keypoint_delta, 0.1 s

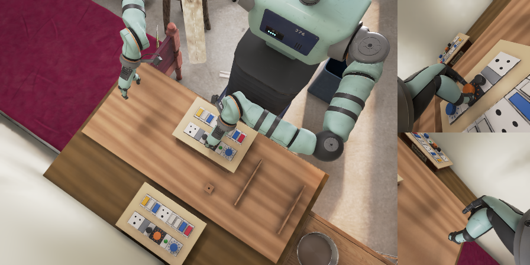R -233 937 390, 0 100 0, -56 0 -83, 36, tips 13 6 104, 13 72 105, 5 36 63. L 50 1014 222, 0 100 0, 55 0 83, 11, tips 13 -22 104, 13 -55 105, 6 -37 53. Base. Camera 1107, 0 97 24, 100 0 0

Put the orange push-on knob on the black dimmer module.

R500500500497500496502500504t500500500i500500500m500500500 L500502500494500492507500510t500499500i500501499m500499500
